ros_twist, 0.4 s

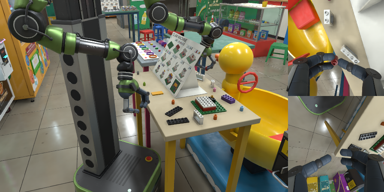R 260 -152 84, 40 15 -90, 28 92 27, 19, tips 0 -19 130, 12 17 131, -12 17 131. L 412 449 72, 21 5 -98, -96 -19 -22, 6, tips 0 12 129, 12 -11 131, -12 -12 130. Base. Camera 605 -820 542, -39 80 -46, 90 43 -3

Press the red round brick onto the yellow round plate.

right_twist: {linear: {x: 0.000, y: 0.000, z: 0.000}, angular: {x: 0.00, y: 0.00, z: 0.00}}
right_gripper: {position: 0.019}
right_thumb: {thumb_x: 0.000, thumb_y: 0.000, thumb_z: 0.000}
right_index: {index_x: 0.000, index_y: 0.000, index_z: 0.000}
right_middle: {middle_x: 0.000, middle_y: 0.000, middle_z: 0.000}
left_twist: {linear: {x: 0.154, y: -0.245, z: 0.021}, angular: {x: 0.03, y: -0.10, z: -1.73}}
left_gripper: {position: 0.000}
left_thumb: {thumb_x: 0.000, thumb_y: 0.000, thumb_z: 0.000}
left_index: {index_x: 0.000, index_y: 0.000, index_z: 0.000}
left_middle: {middle_x: 0.000, middle_y: 0.000, middle_z: 0.000}
cmd_vel: {linear: {x: 0.000, y: 0.000}, angular: {z: 0.000}}
